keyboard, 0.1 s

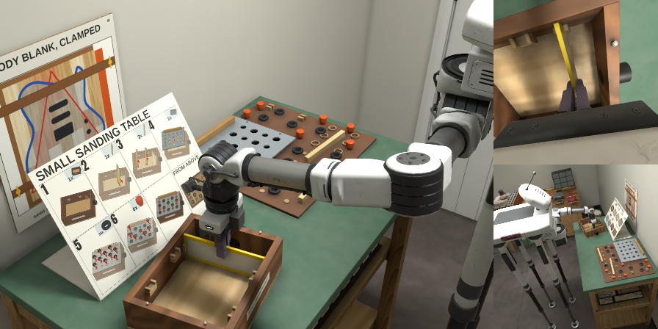R -53 837 895, 0 100 -1, 40 1 92, 5. Base. Camera 1758, 0 57 82, 100 0 0

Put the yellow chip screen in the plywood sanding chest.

> z15
